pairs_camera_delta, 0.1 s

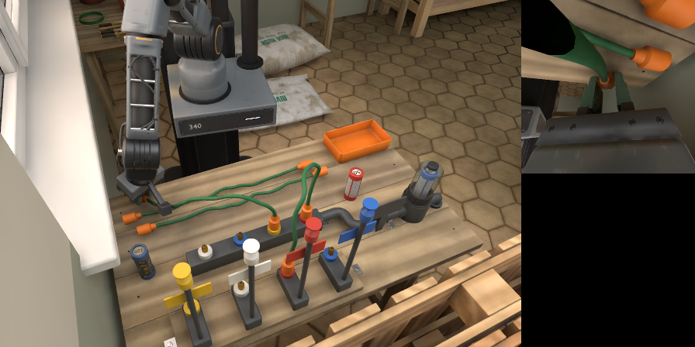R -298 50 937, -28 50 82, -62 56 -55, 23. Base. Camera 752, 1 -68 -73

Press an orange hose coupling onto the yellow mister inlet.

position x=+2 y=-3 z=-5 rotation rx=-0.5 ry=+0.5 rz=-0.2 grip=-23 | base forward=+0 left=+0 turn_left=+0.0
